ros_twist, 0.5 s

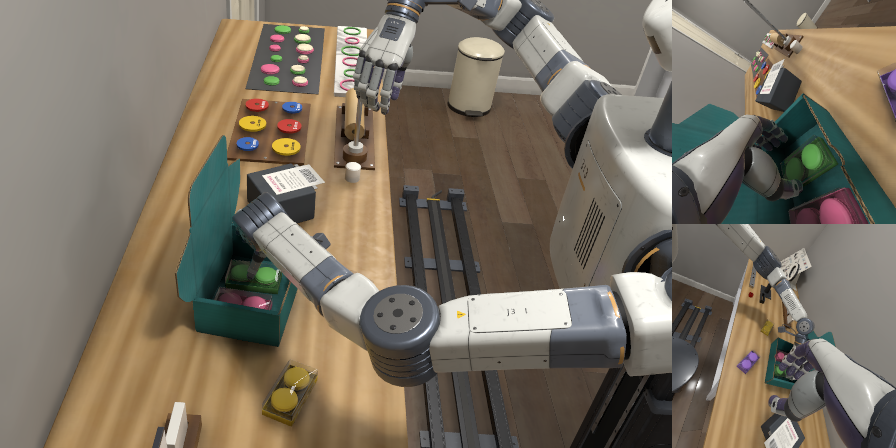R 403 -301 344, 0 0 -100, 42 91 0, 40, tips 15 19 124, 21 75 126, 4 74 125, -13 75 122, -27 77 110. L 624 -171 69, 24 -10 -97, 7 99 -9, 61, tips 15 -8 125, 21 -84 126, 4 -85 125, -13 -84 122, -28 -86 109. Camera 510 754 893, -3 -78 -62, -100 -2 7

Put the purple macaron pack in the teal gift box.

right_twist: {linear: {x: 0.000, y: 0.000, z: 0.000}, angular: {x: 0.00, y: 0.00, z: 0.00}}
right_gripper: {position: 0.040}
right_thumb: {thumb_x: 0.000, thumb_y: 0.000, thumb_z: 0.000}
right_index: {index_x: 0.000, index_y: 0.000, index_z: 0.000}
right_middle: {middle_x: 0.000, middle_y: 0.000, middle_z: 0.000}
right_ring: {ring_x: 0.000, ring_y: 0.000, ring_z: 0.000}
right_little: {little_x: 0.000, little_y: 0.000, little_z: 0.000}
left_twist: {linear: {x: -0.149, y: 0.054, z: 0.114}, angular: {x: -0.07, y: 0.07, z: 0.64}}
left_gripper: {position: 0.061}
left_thumb: {thumb_x: 0.000, thumb_y: -0.002, thumb_z: 0.000}
left_index: {index_x: 0.000, index_y: 0.000, index_z: 0.000}
left_middle: {middle_x: 0.000, middle_y: 0.000, middle_z: 0.000}
left_ring: {ring_x: 0.000, ring_y: 0.000, ring_z: 0.000}
left_little: {little_x: 0.000, little_y: 0.000, little_z: 0.000}
